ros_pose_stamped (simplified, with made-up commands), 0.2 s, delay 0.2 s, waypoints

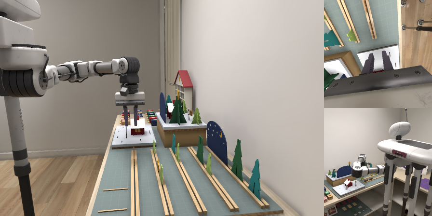R 566 101 123, 0 0 -100, -100 0 0, 24. Base. Camera 571 -772 334, 13 98 -17, 99 -14 -1
pose: {position: {x: 0.5657, y: 0.1007, z: 0.1226}, orientation: {x: -0.706, y: 0.708, z: 0.001, w: 0.001}}
gripper: {position: 0.0238}
base: {forward: 0.0000, left: 0.0000, turn_left: 0.000}

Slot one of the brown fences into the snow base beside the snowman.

pose: {position: {x: 0.5728, y: 0.0408, z: 0.0845}, orientation: {x: -0.703, y: 0.711, z: -0.006, w: 0.001}}
base: {forward: -0.0006, left: 0.0001, turn_left: 0.000}
